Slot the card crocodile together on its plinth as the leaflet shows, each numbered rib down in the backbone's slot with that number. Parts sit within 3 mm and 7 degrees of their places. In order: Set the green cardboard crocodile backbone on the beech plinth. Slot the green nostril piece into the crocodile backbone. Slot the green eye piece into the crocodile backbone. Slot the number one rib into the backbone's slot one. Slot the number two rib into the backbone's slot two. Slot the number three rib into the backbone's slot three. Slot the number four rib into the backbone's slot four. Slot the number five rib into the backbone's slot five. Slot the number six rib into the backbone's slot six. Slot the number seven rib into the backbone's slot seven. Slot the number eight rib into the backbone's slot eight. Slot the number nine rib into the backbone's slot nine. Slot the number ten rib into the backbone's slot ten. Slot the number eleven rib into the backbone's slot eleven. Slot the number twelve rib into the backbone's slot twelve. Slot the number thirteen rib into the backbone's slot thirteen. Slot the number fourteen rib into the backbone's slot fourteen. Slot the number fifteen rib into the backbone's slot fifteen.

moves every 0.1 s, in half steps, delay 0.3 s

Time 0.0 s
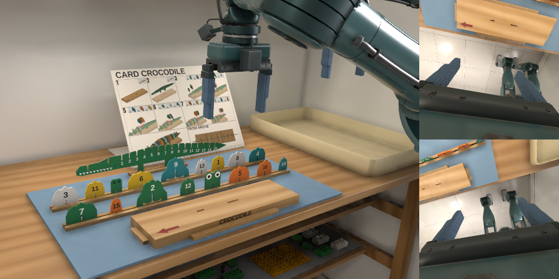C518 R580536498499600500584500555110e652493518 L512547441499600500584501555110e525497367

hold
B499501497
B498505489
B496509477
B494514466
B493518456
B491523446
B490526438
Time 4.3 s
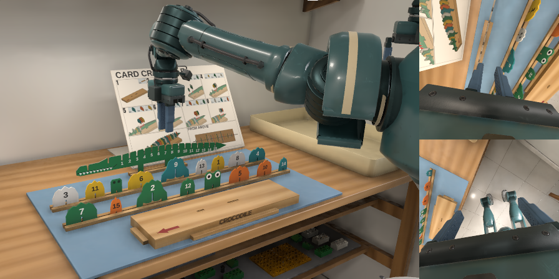C518 R617536491500600501597500477110e682493453 L470584526500600499562499421024e485512453

hold
hold
hold
L503512497500502500500
L504524494500502500489
L502536493
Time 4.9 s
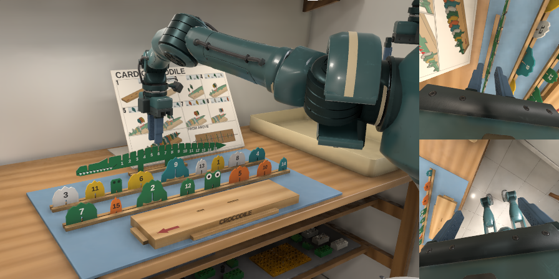C518 R617536491500600501597500477110e682493453 L465591528500600500558500419024e488517459

L500540496
L501534497e505506509
L500522500e507500508
L500510500e504500505
Le503498501
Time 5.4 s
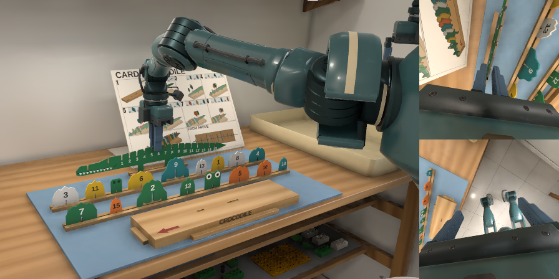C518 R617536491500600501597500477110e682493453 L465598527500600500557500418013e488519460

hold
L500500500500500500487
hold
hold
hold
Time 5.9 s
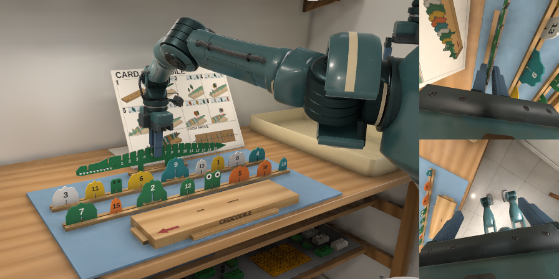C518 R617536491500600501597500477110e682493453 L465601527500600500557500418013e489519461

hold
hold
L500480500
L503458497
L516430481e468484446
L528410461e449504417
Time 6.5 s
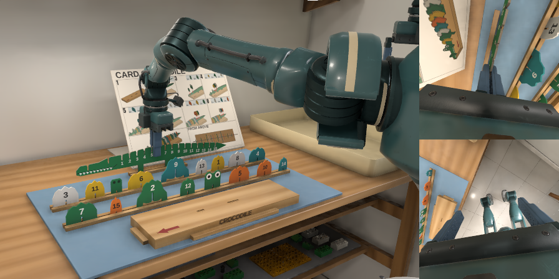C518 R617536491500600501597500477110e682493453 L465601527500600500557500418002e489519461

L545416438499502498500e440548394
L560436417499502498500
L570462404e468632405
L574484397500500500500e491630420
L571498389e501600425
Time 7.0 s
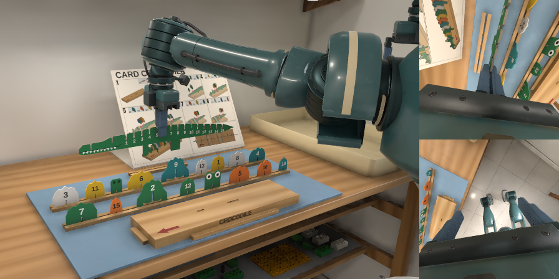C518 R617536491500600501597500477110e682493453 L471583519500600500557500418002e479520445

L574500390e501558425
L575510388e501532418
L577522387e507532418
L570542398
L561564414497500499500
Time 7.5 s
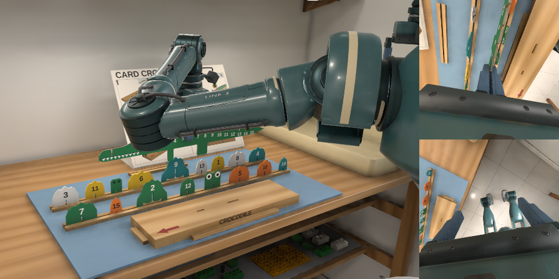C518 R617536491500600500597500477110e682493453 L490578492500600502557502418002e476549422

L543562439
L525544465
L511524485
hold
hold
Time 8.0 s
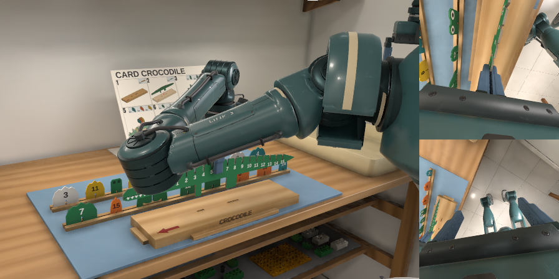C518 R617536491500600500597500477110e681493453 L507590469500600501557501418002e480559402

hold
L497510499
L497520499
L499520498500498500500
L500514500
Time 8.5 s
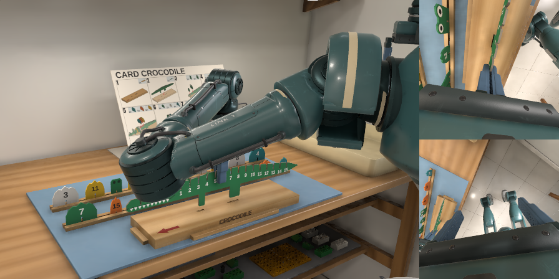C518 R617536491500600501597500477110e681493453 L508593467500600500557500418002e480560400

L500508500
hold
hold
L499502503
L497502503
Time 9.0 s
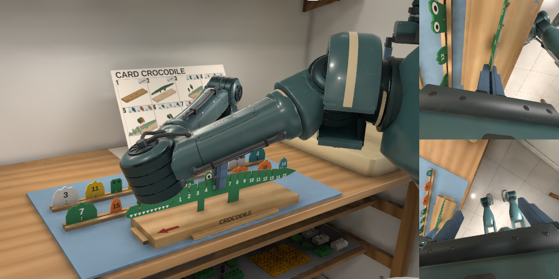C518 R617536491500600501597500477110e682493453 L508597466499600500558500418002e481560399

L495502504
L497500503500500500500
L499500503
L502502499
hold
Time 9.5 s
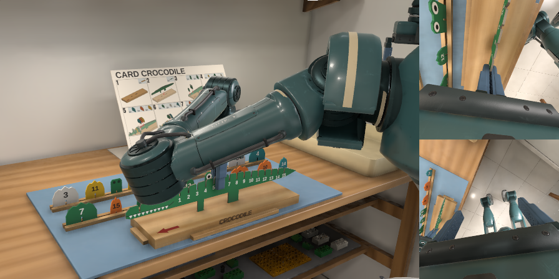C518 R617536491500600501597500477110e682493453 L507597467500600500558500418002e481560399

hold
hold
L500508500
L499514498
L499514498
L500510500
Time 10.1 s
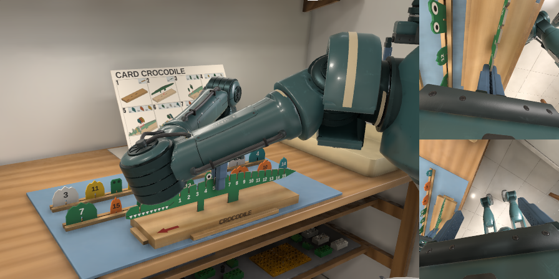C518 R617536491500600501597500477110e682493453 L508598467500600500558500418002e481560399

L502506499
hold
hold
L500502500499500498511
hold
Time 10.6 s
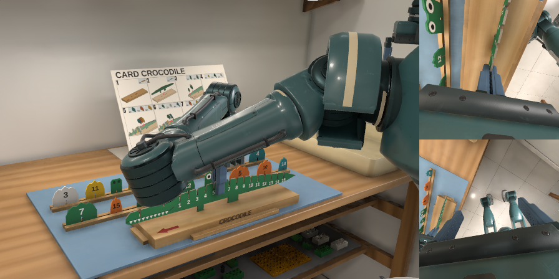C518 R617536491500600501597500477110e682493453 L508600467499600500558500418002e481561398

hold
hold
hold
hold
hold
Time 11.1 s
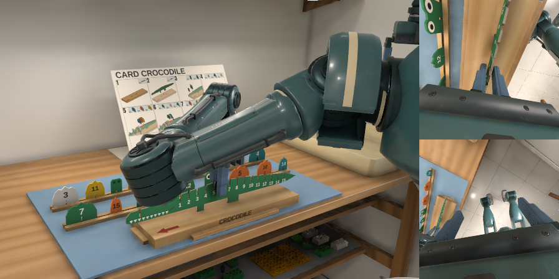C518 R617536491500600501597500477110e682493453 L508601467500600500558500418013e481561398

L500480500
L500458500
L496436501
L488430502501500502511
L463450510
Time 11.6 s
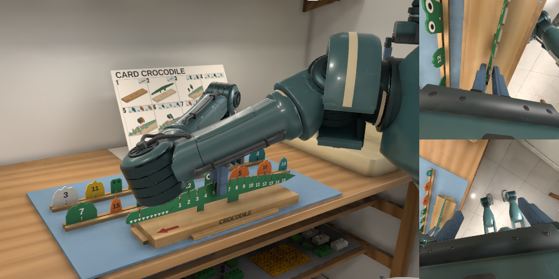C518 R617536491500600501597500477110e682493453 L508599467500600500558500418013e481561398

L435476521
L405492532e493486505
L386498537e490480508
L376500539
L371502539
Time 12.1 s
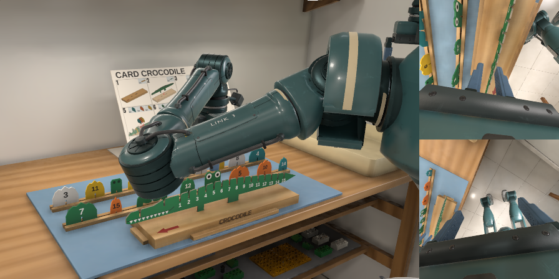C518 R617536491500600501597500477110e682493453 L498585470500600500558500418024e479558402

L371510539
L376522539
L388544537
L404562530e492476535
L434558519e495482521
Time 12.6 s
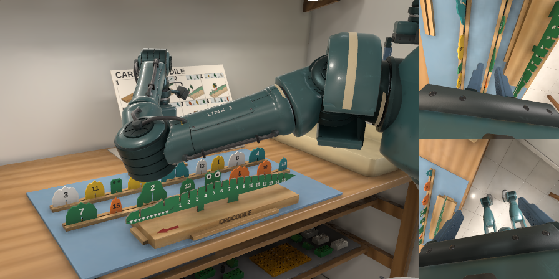C518 R617536491500600501597500477110e682493453 L468586479501600500558499418024e477554408

L463542510
L485522506
hold
L500502500
hold
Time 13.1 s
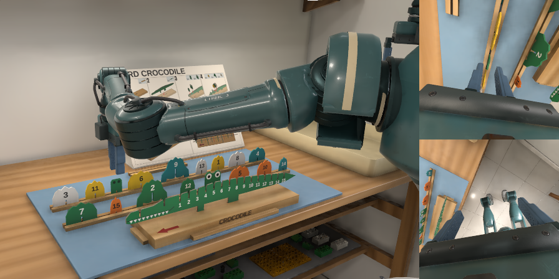C518 R617536491500600501597500477110e682493453 L447598485501600500558499418024e475548416

hold
hold
L501516497500500500489
L503532497499500498500
L501532497
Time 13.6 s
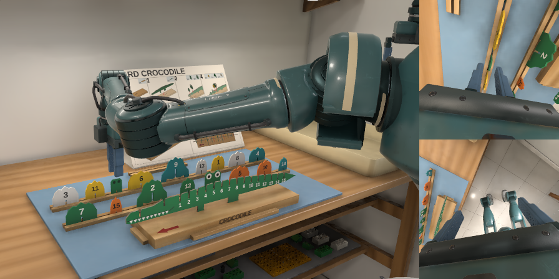C518 R617536491500600501597500477110e682493453 L446599485500600500558500418024e475549416

L500522500
L500510500
hold
L500500500
L500500500500500500487
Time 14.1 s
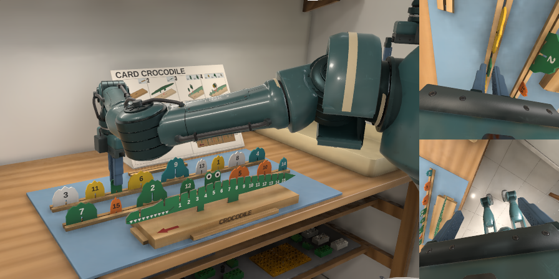C518 R617536491500600501597500477110e681493453 L446606485501600500558499418013e475550416

hold
hold
L500500500
hold
hold
L500484500
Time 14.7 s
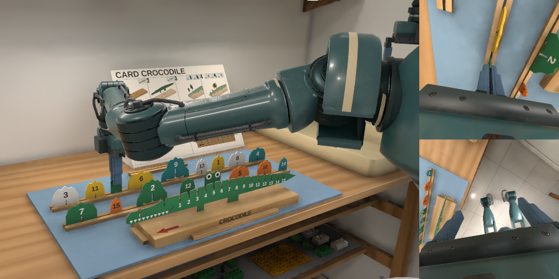C518 R617536491500600501597500477110e682493453 L446606485501600500558499418003e475550416

L501462497500496500500
L506434487500482500500
L512414474500466500500
L519406454498448501500
L529412435498434501500e508516459
L538438419497426499500e513522444
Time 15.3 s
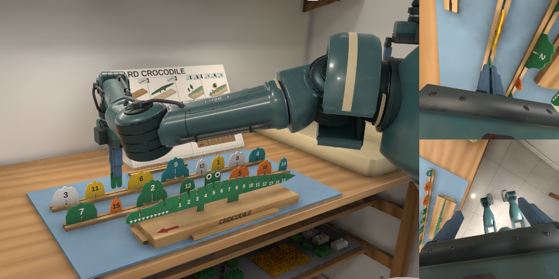C518 R617536491500600501597500477110e681493453 L447595483501600500565500424002e476550413

L540464410497424499500e514510424
L543486406497424499500e519500409
L543496406499424496500e526498405
L542504409499424496500e533502408
L541510411499424498500e540508414
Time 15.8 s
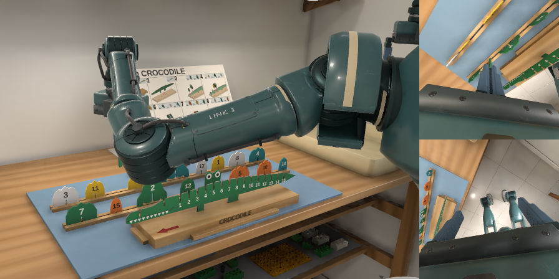C518 R617537491500600500597500477110e682493453 L456578464499600500597501477002e479554396

L536528426499428498500e546522429
L528544444499434498500e544530447
L517544466499454498500
L508532482499476498500
L503518492499490498500
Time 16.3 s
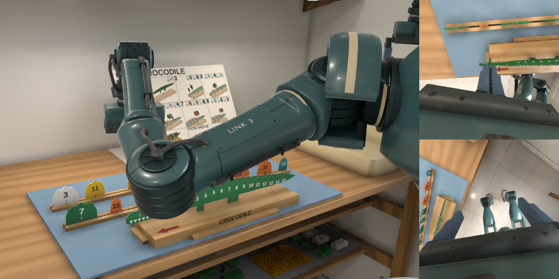C518 R617536491500600501597500477110e682493453 L466582442500600500590500543002e490558375

hold
hold
hold
L502508499501500502500
L501514497
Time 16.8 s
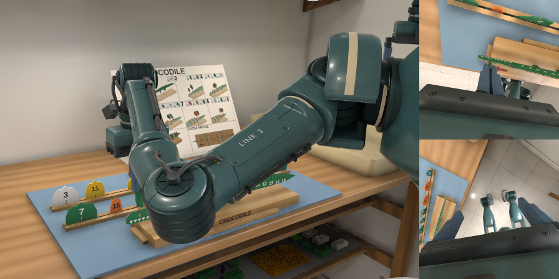C518 R617536491500600501597500477110e682493453 L468588438501600500581499558002e493560373

L501518497501500502500
L499518498
L500520500
L500522500
L500524500
L500524500
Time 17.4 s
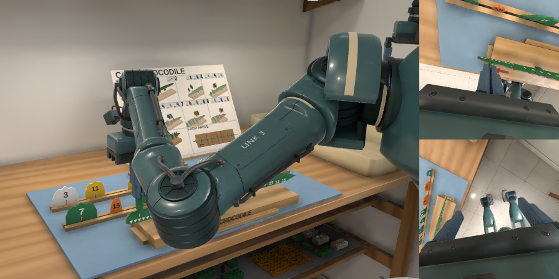C518 R617536491500600501597500477110e681493453 L468591438499600500581500558002e494561371

L501518502
L501510502
hold
hold
hold
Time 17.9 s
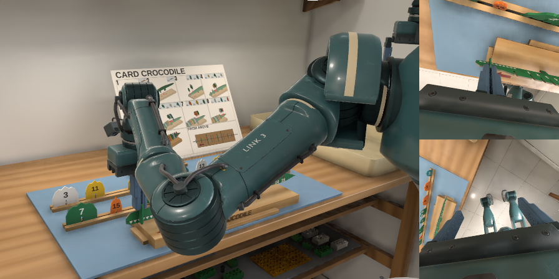C518 R617536491500600501597500477110e682493453 L468597438499600500581500558002e496563371

L500500500500500500511
hold
hold
hold
hold
hold
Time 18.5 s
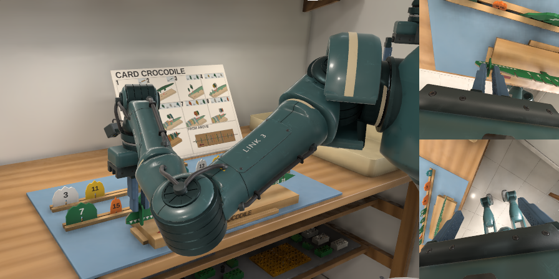C518 R617536491500600501597500477110e682493453 L468598438499600500581500558013e496563371

L501482502
L504462505500504500500
L512448519500518500500
L523444536500534500511
L540462564500554500500
L554484586498568501500
L564498600497574499500
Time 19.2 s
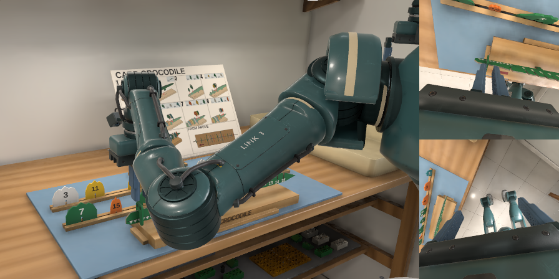C518 R617536491500600501597500477110e682493453 L469591440499600500584500554013e493561373

L568500605499574498500e451466590
L569500606502574499500
L567500607502574499500e467472609
L567504607501576497500e475470614
L566514605501574497500e483458612
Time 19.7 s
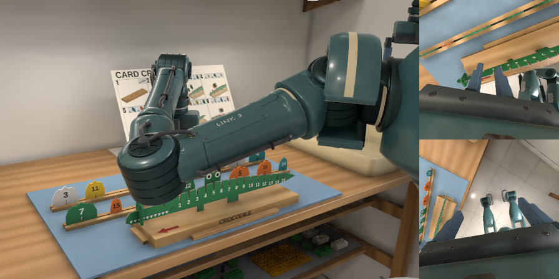C518 R617536491500600501597500477110e682493453 L485586466499600499599500489024e478552397

L559534593502570499500e490452598
L546552576502562499500e499458582
L530550551502544499500e502468555
L515534528502524499500e501478530
L506520510502510499500
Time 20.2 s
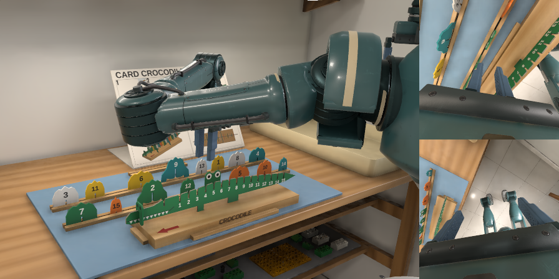C518 R617536491500600501597500477110e682493453 L501589490500600499575500433024e474543421

hold
hold
hold
L500518500502500499489
L498536501
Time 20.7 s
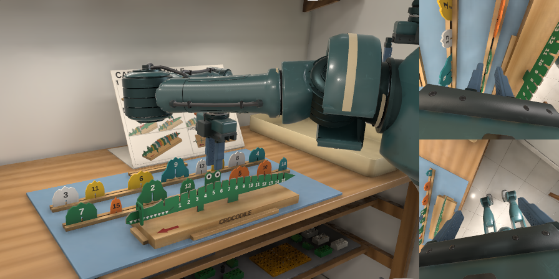C518 R617536491500600501597500477110e681493453 L505597498499600500558500418024e475538429

L498536501
L498524501
L500512500
hold
hold
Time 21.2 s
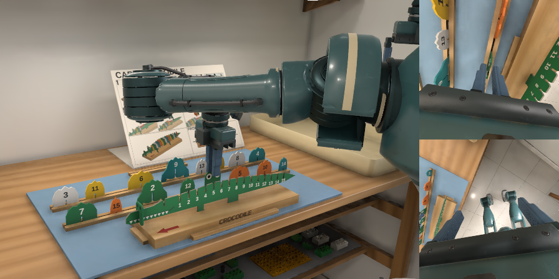C518 R617536491500600501597500477110e681493453 L505602498500600501558501418013e475538429

L500500500500500500487
hold
hold
hold
hold
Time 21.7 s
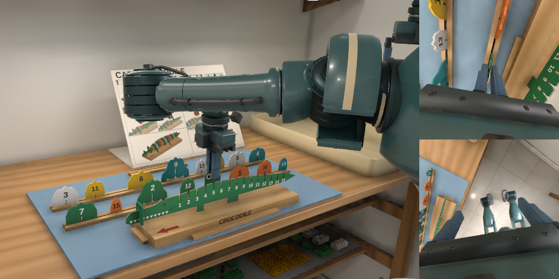C518 R617536491500600501597500477110e681493453 L505604498500600501558501418004e475538430

hold
L499484498
L499462496500496500500
L492434486500482500500
L485414472498466501500
L474408448498448501500
L464414428498434501500e506550444
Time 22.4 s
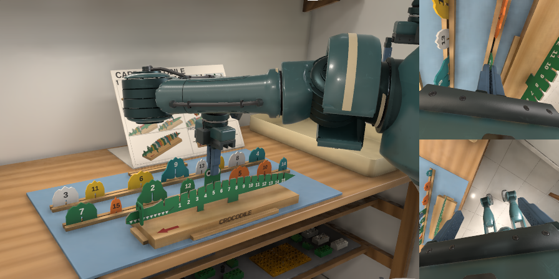C518 R617536491500600501597500477110e681493453 L505600498500600501559501419003e474539428

L456438412498426501500e508544426
L450464403498424501500e512532418
L449486400497424499500e514522403
L451496399497422499500e519508394
L451500401498422501500e526498394
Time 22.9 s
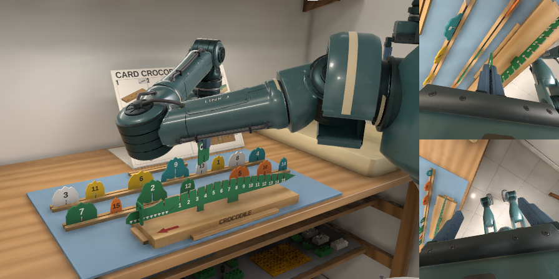C518 R617536491500600501597500477110e682493453 L496578480500600501593501463003e476552410

L453502405498424501500e532498398
L458516420498428501500e536508415
L467528438498436501500e537518434
L481532460500456500500
L490528478500476500500
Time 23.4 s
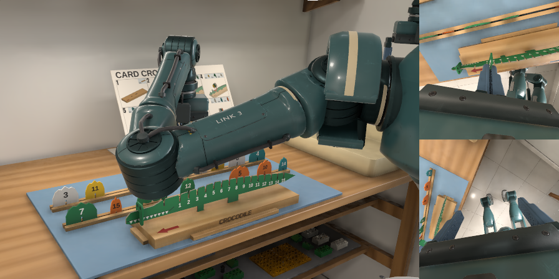C518 R617536491500600501597500477110e682493453 L484577456500600501597500526003e482554387

L495516491500490500500
hold
hold
hold
L500508500
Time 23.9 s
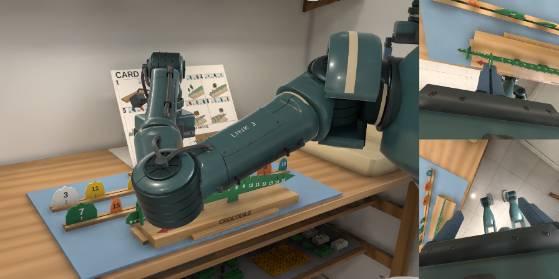C518 R617536491500600501597500477110e682493453 L479584446500600500582500558003e489557377

L500516500
L500518500
L498518501
L500526500
L500532500
L500530500
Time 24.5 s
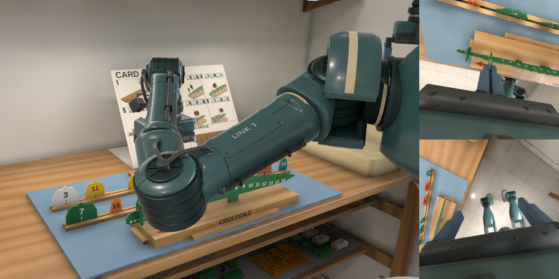C518 R617536491500600501597500477110e682493453 L479587446500600500582500558003e490558376

L500524500
L502516499
L502510499
hold
hold
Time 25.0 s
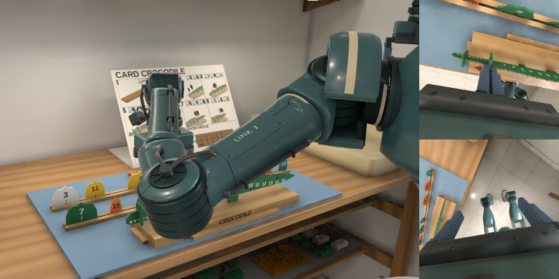C518 R617536491500600501597500477110e682493453 L479594446500600500582500558003e491560375

hold
L500500500500498500510
hold
L500500500500500500500
hold
hold
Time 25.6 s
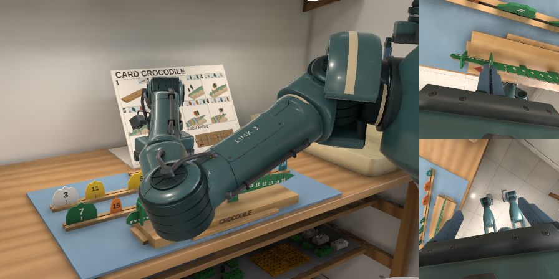C518 R617536491500600501597500477110e682493453 L479595446500600500581500558003e492560374

hold
L500482500
L501464502
L503458507500504500500
L505462518500510500511
L513476540500524500500
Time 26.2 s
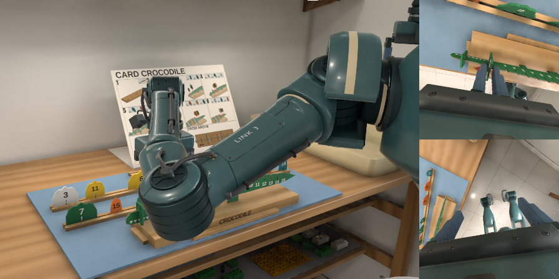C518 R617536491500600501597500477110e682493453 L479592446500600500581500558013e491559375

L523490566498540501500
L533498592500552500500e451468583
L540500611500558500500e449462603
L543500616500560500500e462476618
L543500616502562499500
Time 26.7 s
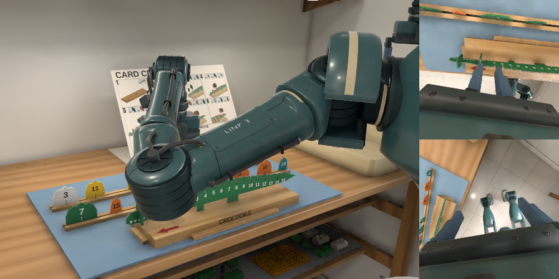C518 R617536491500600501597500477110e682493453 L482586454499600500590500543024e485556384

L543500616502562499500
L543500618500562500500e487444616
L541498619502562499500e498428618
L541500619502562499500
L543508616502562499500
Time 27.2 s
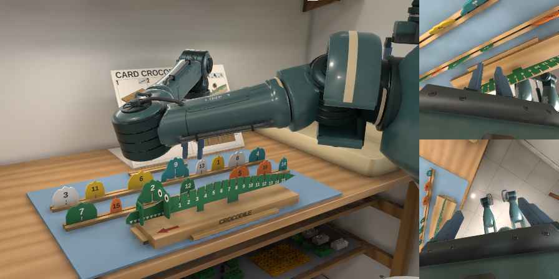C518 R617536491500600501597500477110e682493453 L493586485500600500599500489024e475546414

L542518615502560499500
L537538602502556499500e562410611
L530554583502548499500e568434598
L515550556504532500500e554462567
L508538531504518499500e534482538
